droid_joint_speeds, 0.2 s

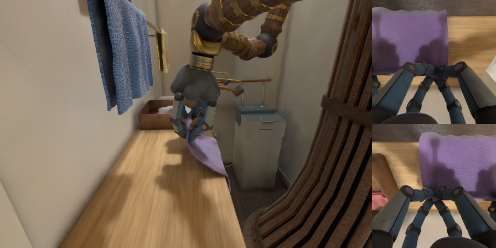R joints 50 15 -92 103 7 -94 -1, 545 -16 984, 21 0 -98, 69 71 15, 9, tips 0 -16 176, 14 -2 176, -1 13 175, -14 0 176. L joints 57 52 -119 110 33 -76 24, 545 149 984, 21 0 -98, -70 70 -15, 8, tips 0 16 177, 14 3 176, -1 -11 174, -11 -1 173. Torso joints 667. Base. Camera 534 632 1202, 3 -93 -36, -100 -2 -3

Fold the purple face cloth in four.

[-0.39, 0.10, 0.37, -0.23, 0.09, 0.14, 0.02, 1.00, 0.000, 0.000, 0.000, 0.000, 0.000, 0.000, 0.000, 0.000, 0.000, 0.000, 0.000, 0.000, -0.10, -0.04, 0.09, -0.23, -0.01, 0.12, -0.09, 1.00, 0.000, 0.000, 0.000, 0.000, 0.000, 0.000, 0.000, 0.000, 0.000, 0.000, 0.000, 0.000, 0.000, 0.000, 0.000, 0.00]
